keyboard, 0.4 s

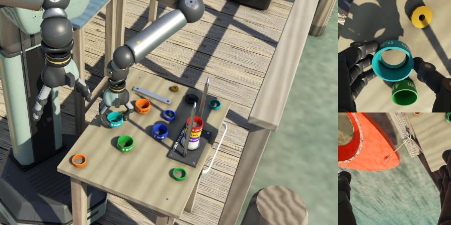R -186 902 928, 0 100 0, 72 0 69, 126, tips 0 -75 145, 23 74 147, 0 74 147, -23 74 147. L -55 1282 1267, 0 100 0, 99 0 14, 53, tips 0 34 145, 23 -29 146, 0 -37 147, -23 -31 146. Base. Camera 1334, 8 70 71, 99 -11 0

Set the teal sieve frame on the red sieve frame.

L> d72 r51 s11 x14 thumb 0 5 1 index 0 -2 0 middle 0 -1 0 ring 0 -3 0
